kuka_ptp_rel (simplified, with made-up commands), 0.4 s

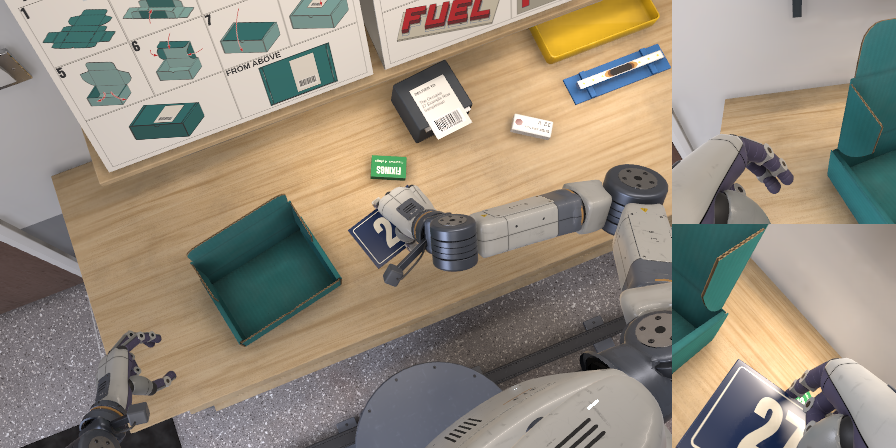R joints 40 38 -64 127 20 -91 66, 456 -98 116, 1 0 -100, 100 8 1, 59, tips 15 -3 125, 15 96 126, 6 45 62, -10 42 56, -22 42 51. L joints 3 89 -27 106 119 -26 -1, 472 367 152, -3 -54 -84, -100 6 0, 50, tips 15 -14 125, 23 -79 125, 6 -80 125, -9 -40 66, -21 -39 60. Torso joints 795. Base. Camera 253 139 1332, 21 -12 -97, -54 -84 -1

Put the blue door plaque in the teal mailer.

R: PTP_REL {A1 1.20, A2 -18.09, A3 -6.98, A4 -5.55, A5 -7.87, A6 -11.19, A7 5.59}
R: GRIP(43.2)
L: PTP_REL {A1 -0.03, A2 -0.14, A3 -0.02, A4 -0.07, A5 -0.10, A6 0.01, A7 -0.04}
L: GRIP(50.4)
SET_torso({t1 1.0})
